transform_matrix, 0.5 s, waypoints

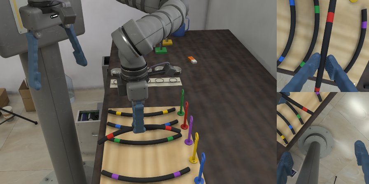R 400 -115 1088, 0 0 -100, 15 -99 0, 124. L 531 19 914, 3 3 -100, 82 -58 1, 11. Camera 924 -348 1384, -61 57 -55, 69 72 -2
right matrix: 0.989 0.150 -0.001 0.400 0.150 -0.989 0.002 -0.115 -0.001 -0.002 -1.000 1.088; gripper: 0.124
left matrix: 0.577 0.816 0.028 0.531 0.816 -0.578 0.026 0.019 0.037 0.008 -0.999 0.914; gripper: 0.011

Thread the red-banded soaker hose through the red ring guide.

left matrix: 0.633 0.763 0.128 0.474 0.749 -0.646 0.148 0.064 0.196 0.002 -0.981 0.914; gripper: 0.000
